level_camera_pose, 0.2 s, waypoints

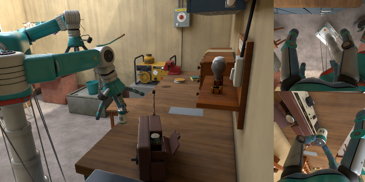R -73 306 715, 25 96 13, -44 -1 90, 28, tips 0 -21 124, 97 0 107, 0 20 124, -97 0 107. L -312 171 1044, 0 100 0, 38 0 -92, 126, tips 0 73 123, 73 0 123, 0 -73 123, -73 0 123. Camera 1386, -2 32 95, 100 5 0
R482577429525596513456499590028t500500500i500500500m500500500r500500500 L422543511500600500538500408126t500500500i500500500m500500500r500500500

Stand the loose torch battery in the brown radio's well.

R496576412525596513456499590013t500506498i501500499m500492497r499500499
